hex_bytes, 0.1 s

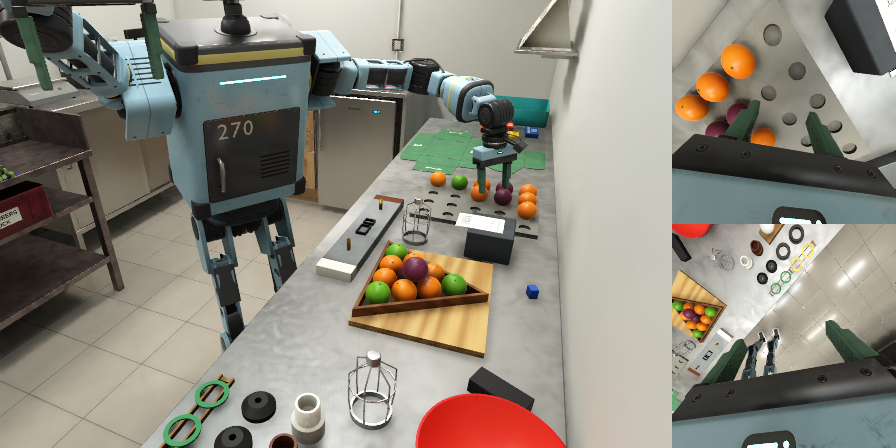R -273 91 545, 5 100 -7, -83 0 -56, 110. L 453 504 1169, 13 99 -5, -95 11 -29, 66. Base. Camera 608, 0 47 88, 100 0 0

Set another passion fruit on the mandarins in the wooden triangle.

80080080080080080000074D71F834800800800677800800800
